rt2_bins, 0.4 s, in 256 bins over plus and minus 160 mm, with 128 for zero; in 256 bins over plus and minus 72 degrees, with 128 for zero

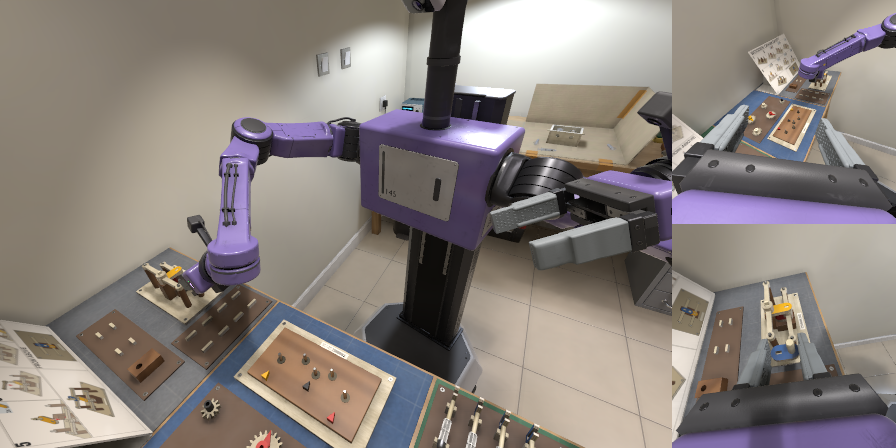R 592 -242 100, 15 -80 -58, -98 -19 0, 38. L 380 277 325, 65 -69 -32, -76 -57 -29, 94. Base. Camera 705 318 537, -57 -59 -57, -68 73 -7

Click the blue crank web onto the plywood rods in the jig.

0 148 71 137 127 128 131 253 128 128 128 128 128 128 0 128 128 128
